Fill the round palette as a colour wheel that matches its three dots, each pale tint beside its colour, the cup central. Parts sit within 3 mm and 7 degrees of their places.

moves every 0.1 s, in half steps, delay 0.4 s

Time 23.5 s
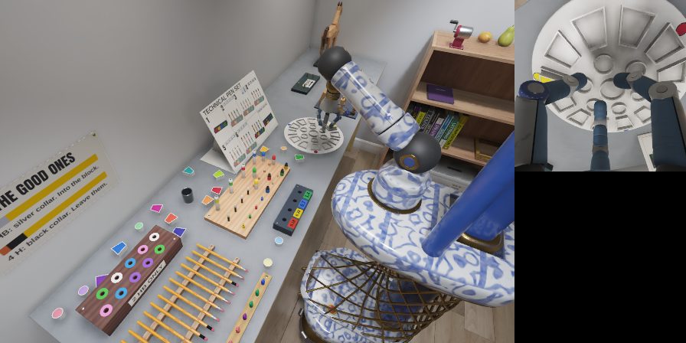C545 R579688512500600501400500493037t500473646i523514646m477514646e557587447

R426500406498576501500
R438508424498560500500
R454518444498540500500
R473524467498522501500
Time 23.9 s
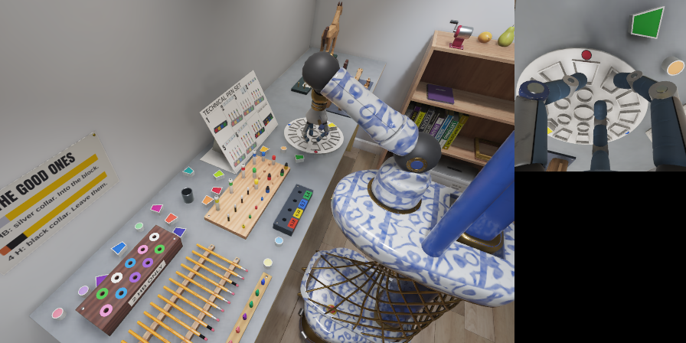C545 R561687488500600501415500552037t500473646i523514646m477514646e542582424

R489524487
R499514498
R500504500
hold
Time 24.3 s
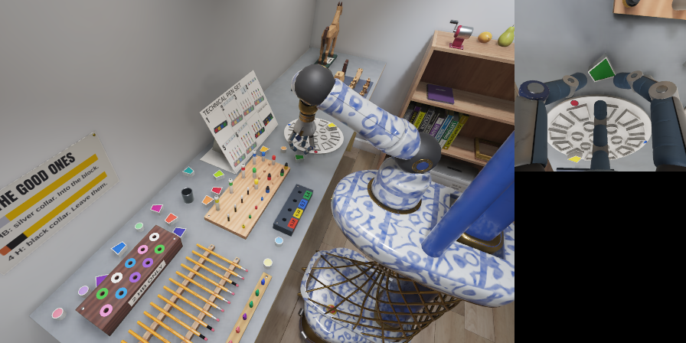C545 R549690473500600501442500581037t500473646i523514646m477514646e536583406

hold
R501506504t500498500i502501500m499501500e495512503
R503512507
R502520509500498500500
R501526506
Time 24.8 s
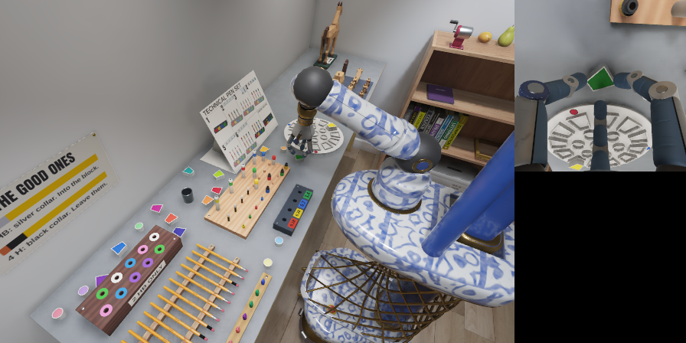C545 R548692472500600500443500582037t500473646i523514646m477514646e535584406

R501530502
R500526500
R500518500
R500512500
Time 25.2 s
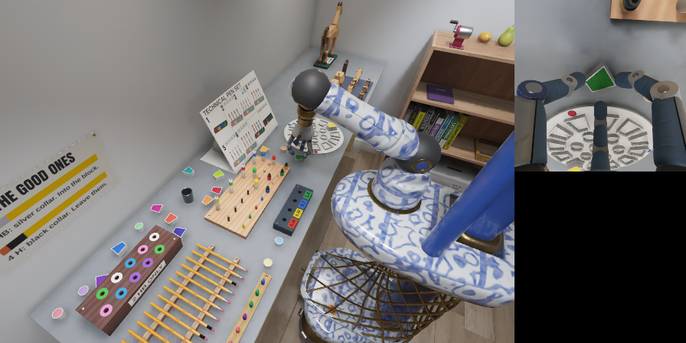C545 R548695474500600500442500582040t500472646i524514646m476514646e534586408

R500506500
R500502500
hold
hold
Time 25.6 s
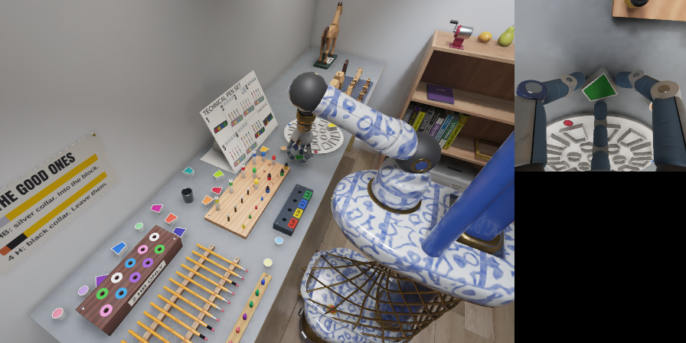C545 R548700474500600500442500581041t500471646i525515646m476514646e533590410

Rt500502500i498499500m501499500
Rt500504500i497498500m503498500
Ri497498500
Rt500504500i497498500m503498500
Rt500504500i497498500m503498500
Rt500504500i497498500m503498500
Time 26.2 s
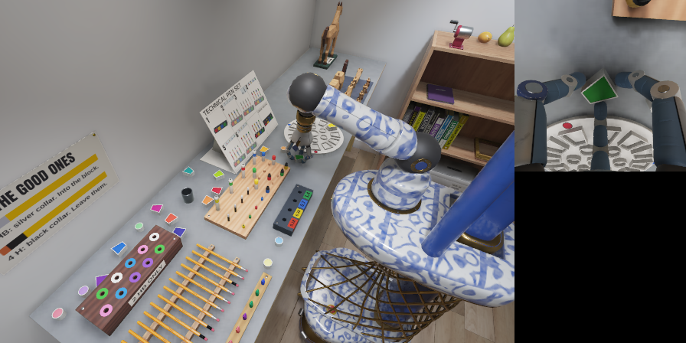C545 R548701474500600500442500581039t500472646i524514646m476514646e533590411

Rt500504500i496498500m504498500
Rt500501500i499499500m501499500
Rt500503499i495497498m505497498
Rt500506497i492495496m508495496
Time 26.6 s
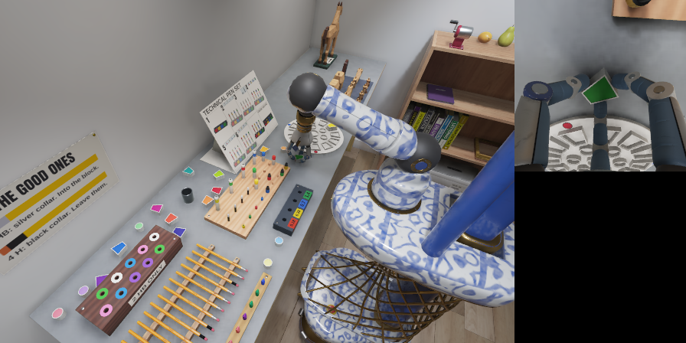C545 R548701474500600500442500581030t500478646i520512646m480512646e533590411

R500498500
R500486500
R501472504500502500500
R509456523500510500500e506488501
R516450545500522500500
R525462578500544500500
R535478603500564500500e513534577
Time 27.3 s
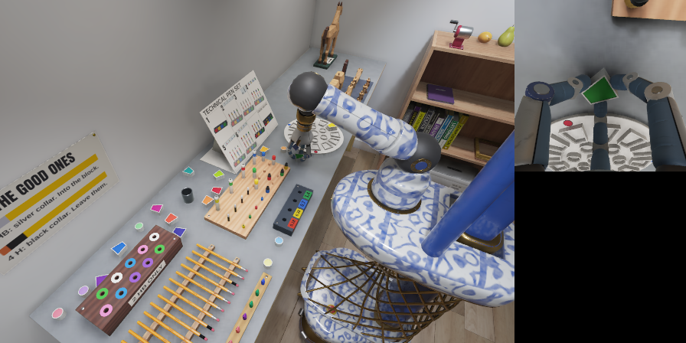C545 R548699474500600500442500581027t500479646i519511646m481511646e533589410

R541488615500576500500e516548588
R540494616500582500500e527550593
R540496616500584500500e537550593
R540496616502586500500e546552593
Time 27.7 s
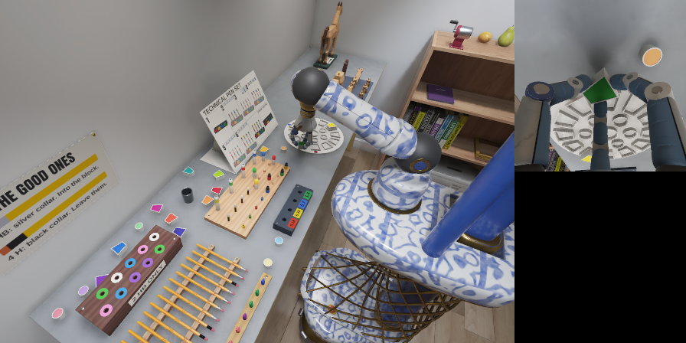C545 R552690487500600500464500593027t500479646i519511646m481511646e535588415

R540494616502586500500e557548590
R541496615501584502500e571550591
R536498607503580503500
R531504594504574501500
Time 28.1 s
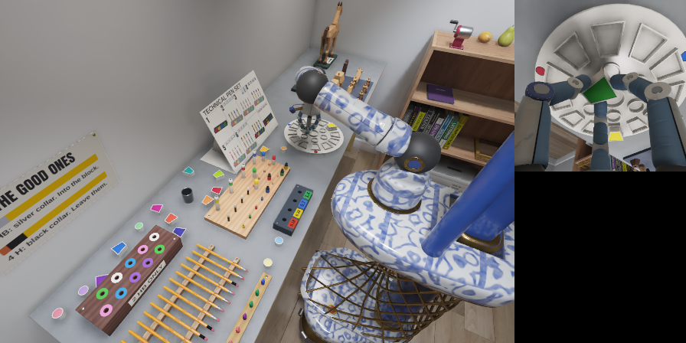C545 R561689512501600499525501597027t500479646i519511646m481511646e541599435

R524514573502556500500
R519524552501534502500
R508526529503516503500i493497497m506494497
R500522510
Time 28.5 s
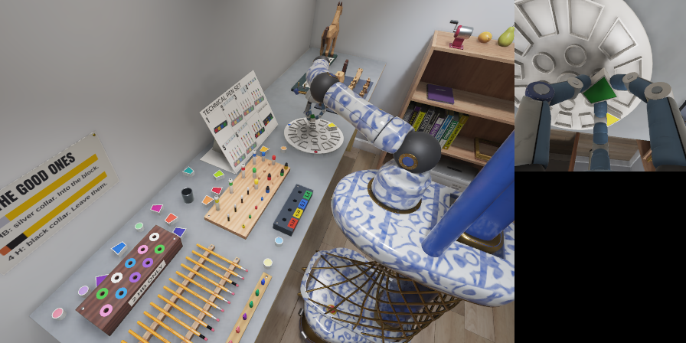C545 R569688536501600499577500564027t500479646i519511646m481511646e556610455

R498514501
hold
hold
hold
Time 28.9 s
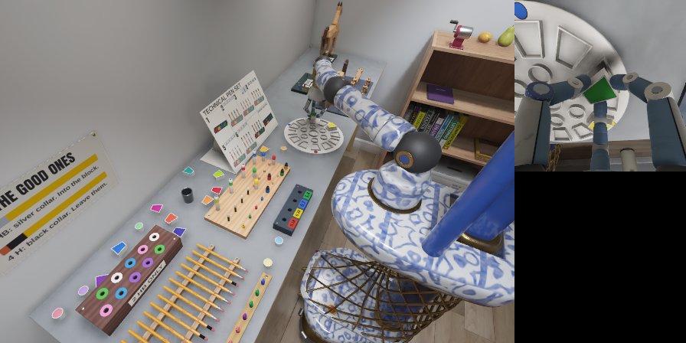C545 R573693545501600499590500544027t500479646i519511646m481511646e570618465

hold
R500504498500496500500i495496498m508496497
R502508499500494500500
R502512499
R500514500
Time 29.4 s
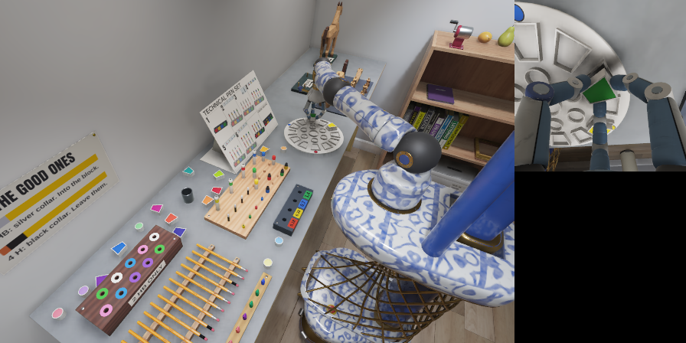C545 R573695545500600500590500545027t500478646i518511646m480511646e570619465

R500512500
R500508500
R500504500
hold
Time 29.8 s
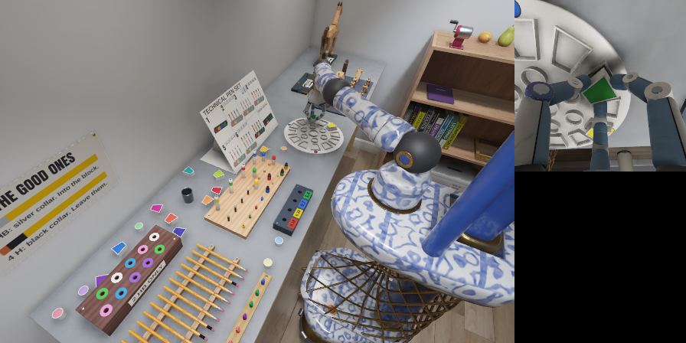C545 R573697545500600500588500547027t500478646i519511646m481511646e570620465

R500500500
hold
Rt500504498i495497498m505496497
Rt500502499i498499499m502499499
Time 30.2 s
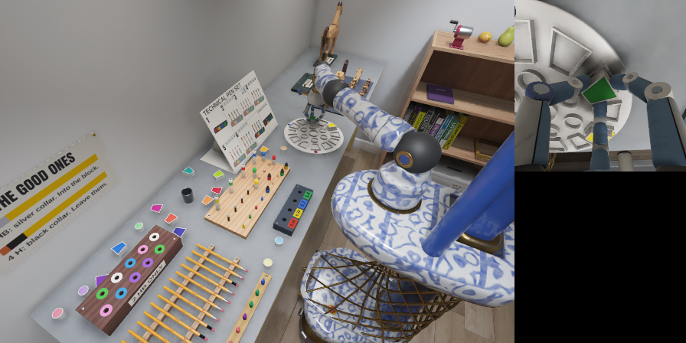C545 R573699545500600500588500547027t500478646i519511646m481511646e570621465

Rt500499500i501500500m499500500
Rt500499500i501501500m499501500
Rt500498500i502501500m499501500
Rt500498500i502501500m498501500
Rt500498500
hold
R500498500t500499500i501501500
R500484500t500499500m499501500
R497470495i501501500
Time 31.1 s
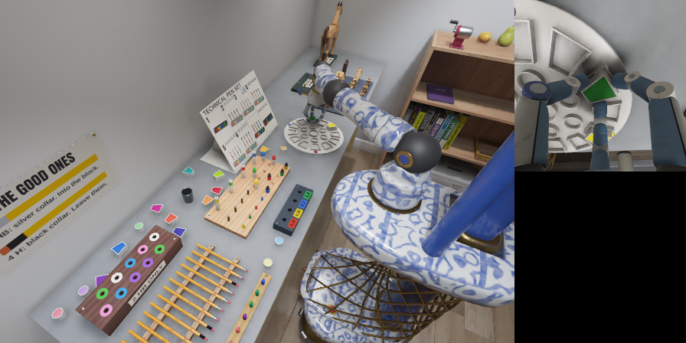C545 R573699545500600500588500547034t500475646i522512646m478513646e570621465

R481460475500492500500e457474473
R465458448500484500500e429460454
R444468423500468498500e409452431
R432484404500452498500e405454414
R425492394499444498500e413460407
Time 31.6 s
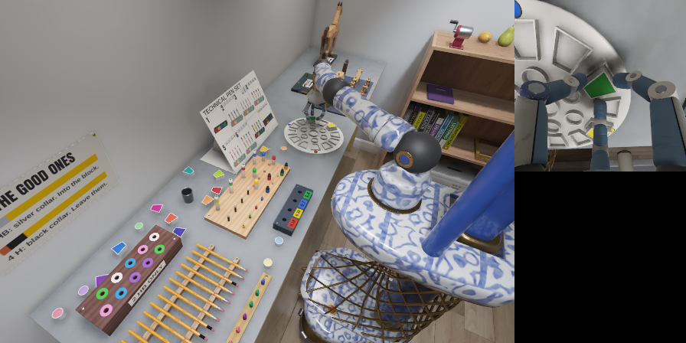C545 R573695545500600500588500547036t500474646i522513646m477513646e569619465

R425494392499440498500e426462404
R425494392498438500500e439462403
R425494392498438500500e450464406
R429496399499440498500e462468411
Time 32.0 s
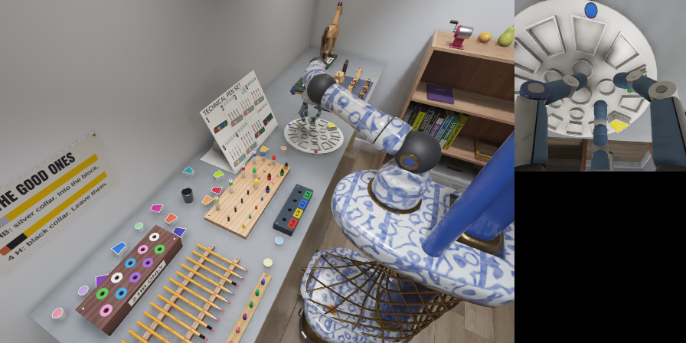C545 R562689530500600501575499566037t500474646i523513646m477514646e550609450

R435500409499444498500e472472419
R448508426498456500500e480486438
R462518446498470500500
R478524470498486500500
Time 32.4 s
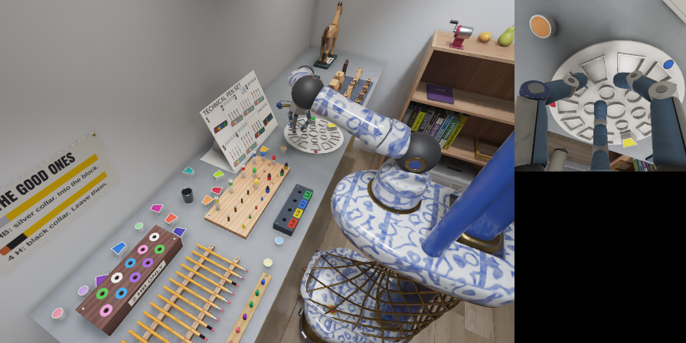C545 R545687506499600501538499592037t500474646i523513646m477514646e536600428

R493522488498496500500
R499514498
hold
hold
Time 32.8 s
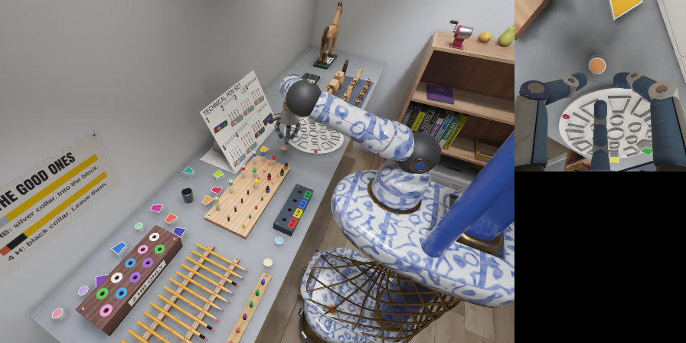C545 R534689490500600501505499600037t500474646i523513646m477514646e531597414

hold
R500506500
R501512502
R501520502
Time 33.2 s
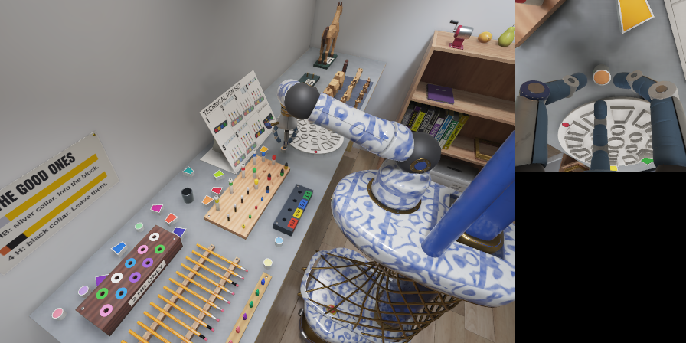C545 R533692488500600500503500600037t500474646i523513646m477514646e531598413

R501526502
R500528502
R500526502
R500520500
R500512498
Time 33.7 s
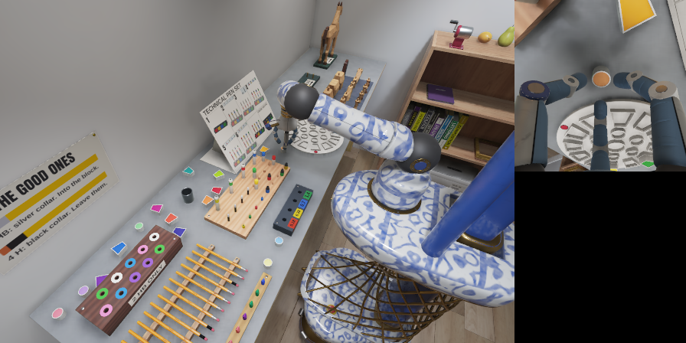C545 R533695488500600500504500600037t500474646i523513646m477514646e531599414

hold
R500500500
hold
hold
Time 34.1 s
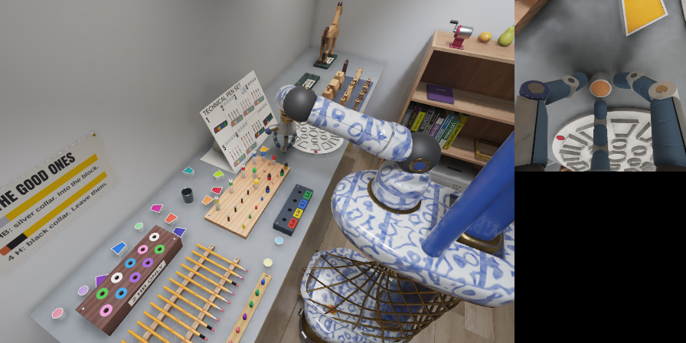C545 R533701489500600500504500600037t500474646i523513646m477514646e531602416

Rt500504500i496498500m504497500
hold
Rt500504500i496498500
Rt500504500i496498500m504498500
Rt500504500i496498500m504498500
Rt500504500i496498500m504498500
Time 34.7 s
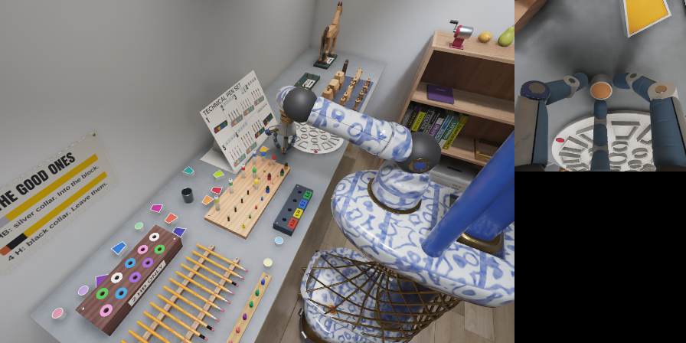C545 R533701489500600500504500600033t500476646i521513646m479512646e530602416

Rt500499500i500499500m501500500
Rt500503499i496497498m504497498
Rt500506497i492495496m508495496
Rt500507497
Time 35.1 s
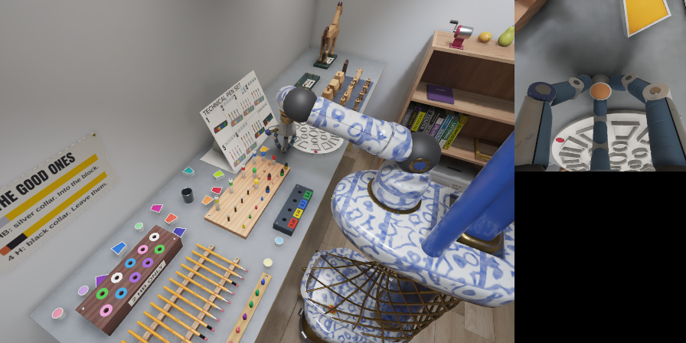C545 R533701489500600500504500600024t500480647i517511647m482510647e530602416

R500492500
R500478500e499494494
R515462508e503484497
R537450517e510472509
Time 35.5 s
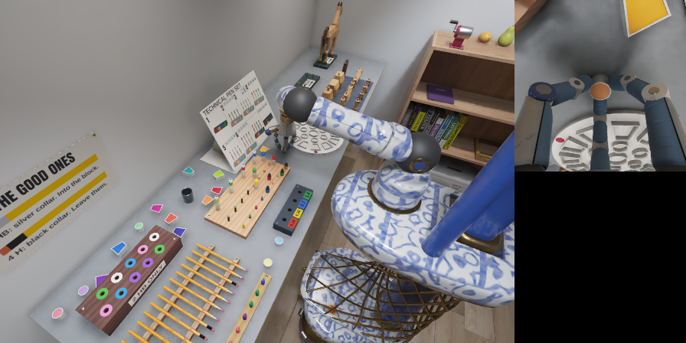C545 R533701489500600500504500600022t500481646i517510646m483509646e530602416

R569452531e520470529
R599470542500502500500e527478550
R615484552e532488563
R619490553e537496570
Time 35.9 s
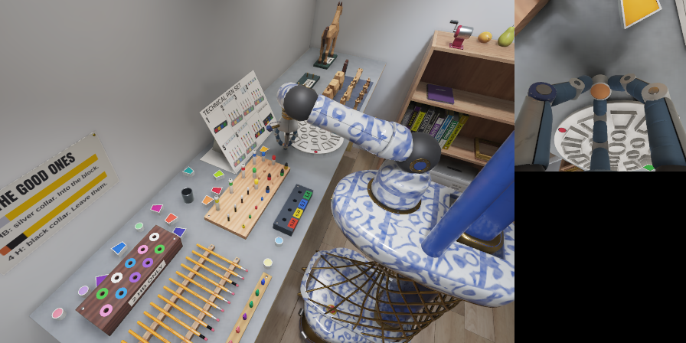C545 R535695490500600500503500600022t500481646i517510646m484509646e531600415

R616494550500502498500e541500571
R608496548e542504567
R591504540500502500500e538510558
R569518531500502500500
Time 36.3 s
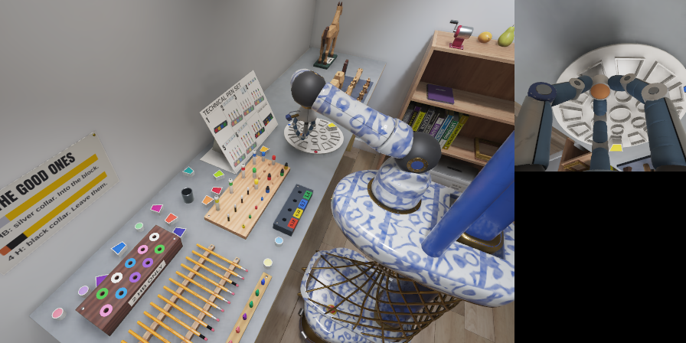C545 R557689500500600500504500600022t500481646i517510646m484509646e536595425

R543526518
R519526509
R504520501
hold
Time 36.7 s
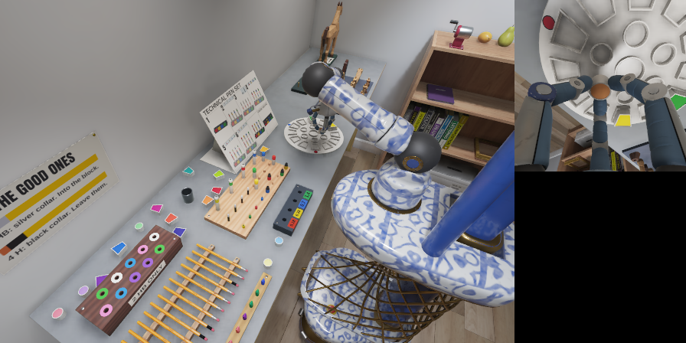C545 R579690509500600500506500600022t500481646i516510646m484509646e545596440

hold
hold
hold
R498504501
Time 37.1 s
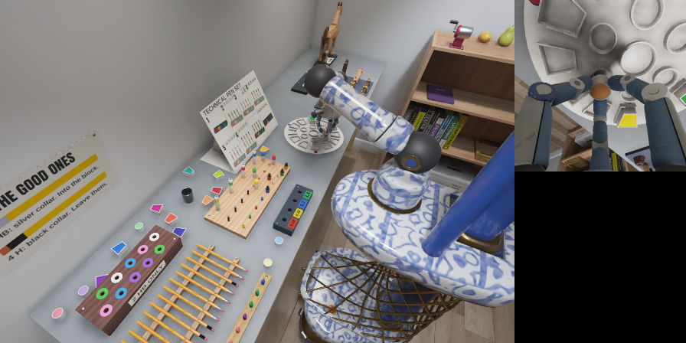C545 R583695511500600500506500600022t500481646i516510646m484509646e548599445

R497510505
R499514504
R500516502
R498514500
R500508500
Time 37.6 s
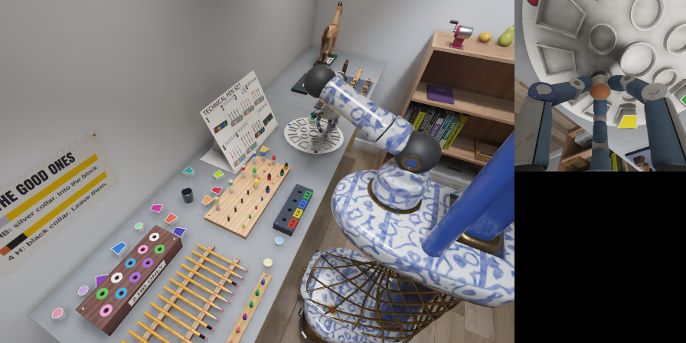C545 R582695511500600500506500600022t500481646i516510646m484509646e548600445

R500504500
hold
hold
Rt500503499i496498498m504498498
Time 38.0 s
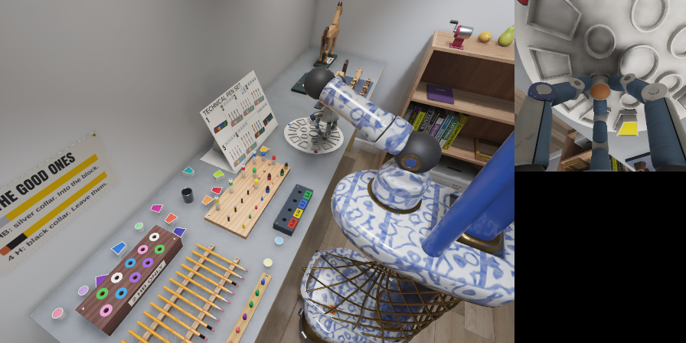C545 R582698512500600500506500600022t500481646i516510646m483509646e548601446

Rt500501500i499500500m501500500
Rt500499500i501500500m499500500
Rt500498500i501501500m498501500
Rt500498500i502501500m498501500
Rt500497499i502502499m497502500
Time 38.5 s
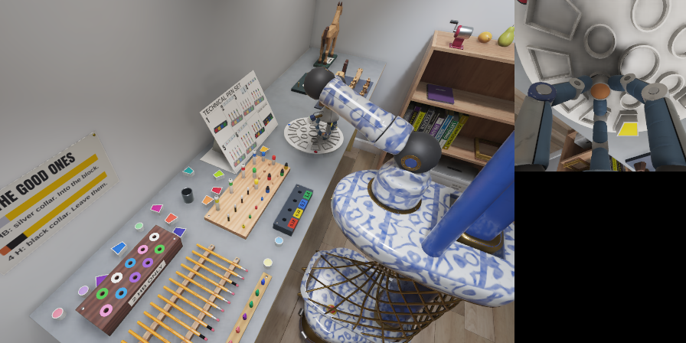C545 R582699512500600500506500600022t500481646i517510646m484509646e548602446

Rt500498500i502501500m496502501
Ri502501500
R500490500t500499500
R500474500t500499500
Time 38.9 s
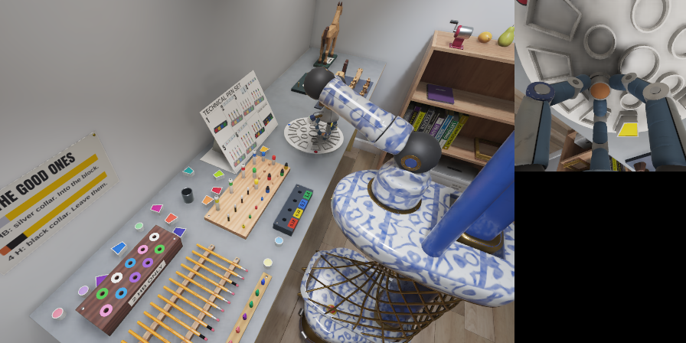C545 R582699512500600500506500600026t500478647i518511647m483510646e548602446

R483462494500498500500
R449458482500494500500e474478461
R415464469500488500500e461482441
R388478461500482500500e457486432
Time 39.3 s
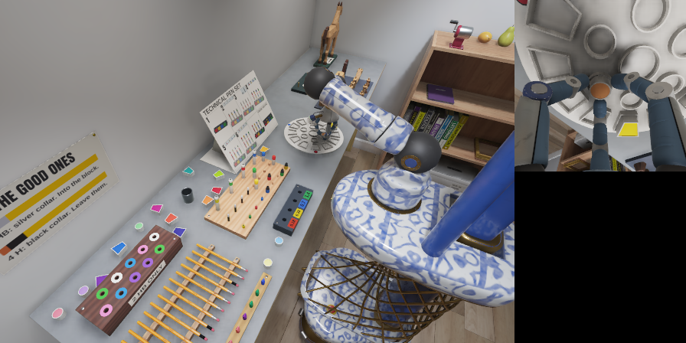C545 R582698512500600500506500600031t500476646i520512646m479512647e548601446

R377490456500476500500e459490431
R373494455498472500500e462498433
R371494455498472500500
R371494455500472500500
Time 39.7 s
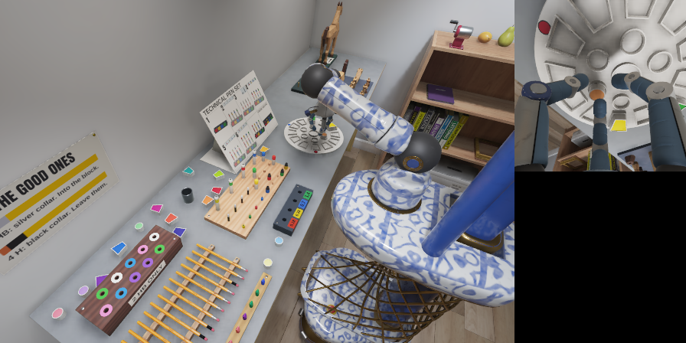C545 R572690508500600500501500600032t500476646i521512646m479512647e544596438

R375494456500472502500
R382496460500472502500e481514460
R399504466500476502500
R418514472500482502500
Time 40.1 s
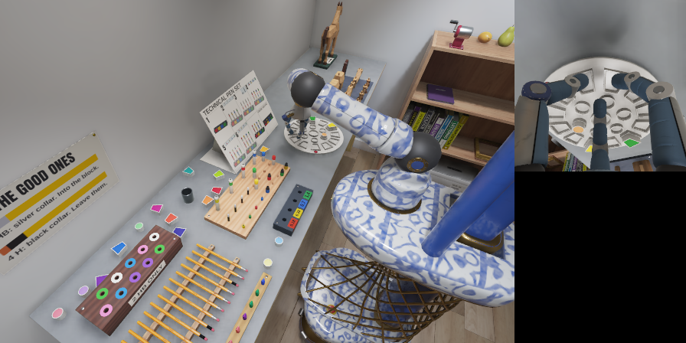C545 R544688498501600500482500598032t500476646i521512646m479512647e535596423

R445520481500490502500i501500500
R474524490
R493520496
hold
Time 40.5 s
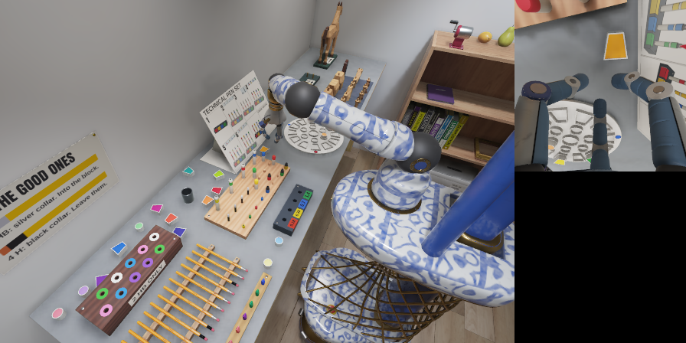C545 R518688489501600500462500592032t500476646i521512646m479512647e531598414

hold
hold
R500506502t500497500i502502500m497502500
R501512502t500496500i503502500
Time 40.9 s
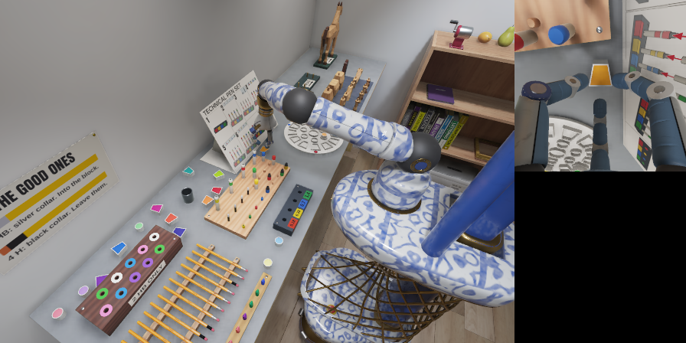C545 R511692486500600500458500591033t500476646i522512646m479512647e530601413

R501520502500498500500m497502500
R501526502
R501526502
R502524500
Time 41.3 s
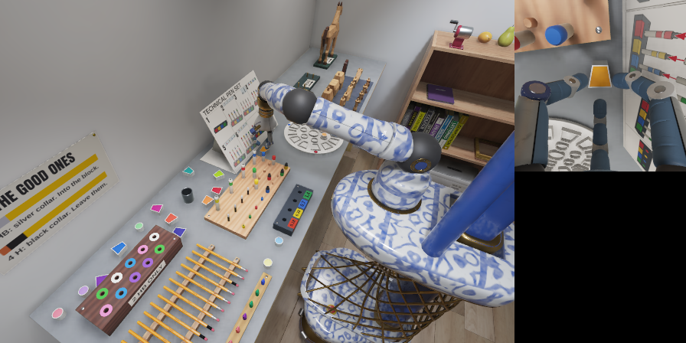C545 R510693487500600500458500591036t500474646i522513646m478513647e530601413

R502518499e496516499
R500512500
R500506500
hold
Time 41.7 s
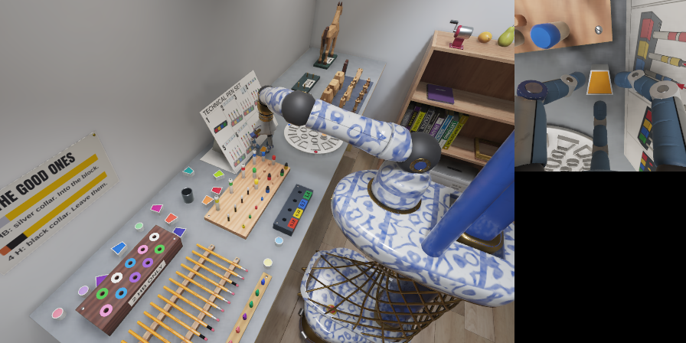C545 R511699487500600500457500590040t500472646i524514646m475514647e530604414

hold
hold
Rt500504500i496498500m505497500
hold
